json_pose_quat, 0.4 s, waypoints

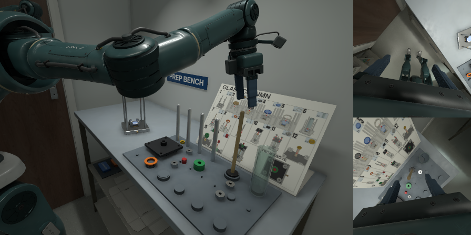R 228 -744 285, 7 -21 -98, -95 -32 0, 67. L 393 137 339, 0 0 -100, 0 -100 0, 110. Base. Camera -299 -676 412, 91 22 -36, 25 -97 3
{"right": {"position": [0.228, -0.744, 0.285], "rotation": [0.065, 0.807, -0.580, 0.090], "gripper": 0.067}, "left": {"position": [0.393, 0.137, 0.339], "rotation": [0.000, 1.000, 0.001, 0.000], "gripper": 0.110}, "base": [0.000, 0.000, 0.000]}

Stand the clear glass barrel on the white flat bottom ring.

{"right": {"position": [0.201, -0.804, 0.229], "rotation": [0.070, 0.805, -0.581, 0.093]}, "left": {"position": [0.393, 0.137, 0.338]}, "base": [-0.001, 0.000, 0.000]}
